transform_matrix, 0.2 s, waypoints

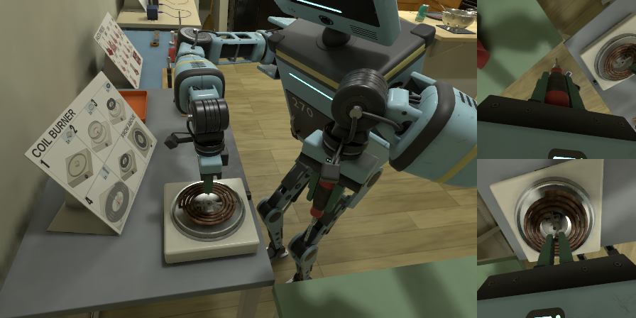R 502 43 142, 0 1 -100, -37 -93 -1, 10. L 402 296 285, 0 0 -100, 28 -96 0, 29. Base. Camera 762 506 681, -46 -61 -64, -84 54 8
right matrix: 0.929 -0.370 0.004 0.502 -0.370 -0.929 0.009 0.043 0.000 -0.010 -1.000 0.142; gripper: 0.010
left matrix: 0.961 0.276 -0.002 0.402 0.276 -0.961 -0.001 0.296 -0.002 0.000 -1.000 0.285; gripper: 0.029
base: 0.000 0.000 0.000

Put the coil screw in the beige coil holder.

right matrix: 0.929 -0.371 0.003 0.492 -0.371 -0.929 0.008 0.006 0.000 -0.008 -1.000 0.147; gripper: 0.007
left matrix: 0.961 0.277 -0.002 0.402 0.277 -0.961 0.000 0.295 -0.002 0.000 -1.000 0.286; gripper: 0.000
